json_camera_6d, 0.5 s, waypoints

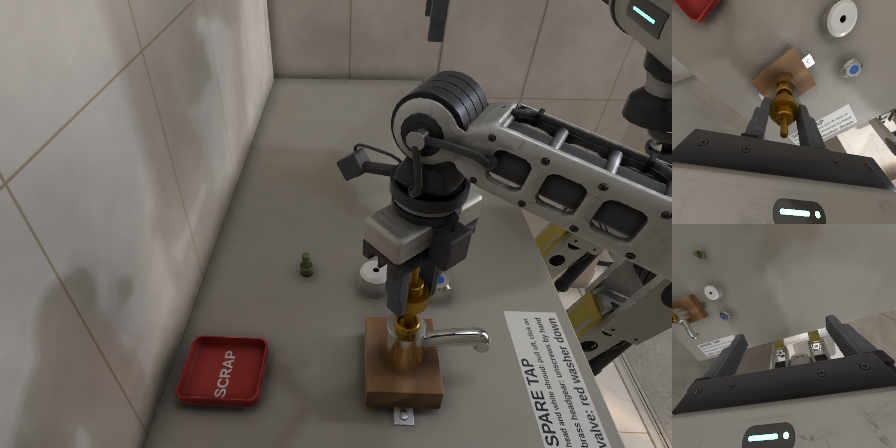R 145 -303 675, 0 76 64, 12 -64 76, 110. L 83 75 498, 0 76 64, 79 -40 47, 36. Base. Camera 526, 0 -76 -64
{"right": {"position": [0.145, -0.303, 0.675], "rotation": [-0.993, -0.078, 0.090, 0.120, -0.640, 0.759], "gripper": 0.110}, "left": {"position": [0.083, 0.075, 0.498], "rotation": [-0.613, -0.507, 0.606, 0.790, -0.397, 0.467], "gripper": 0.036}, "base": [0.000, 0.000, 0.000]}

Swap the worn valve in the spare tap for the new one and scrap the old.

{"right": {"position": [0.145, -0.303, 0.675], "rotation": [-0.993, -0.078, 0.090, 0.119, -0.640, 0.759], "gripper": 0.110}, "left": {"position": [0.083, 0.105, 0.523], "rotation": [-0.585, -0.520, 0.623, 0.811, -0.379, 0.445], "gripper": 0.026}, "base": [0.000, 0.000, 0.000]}
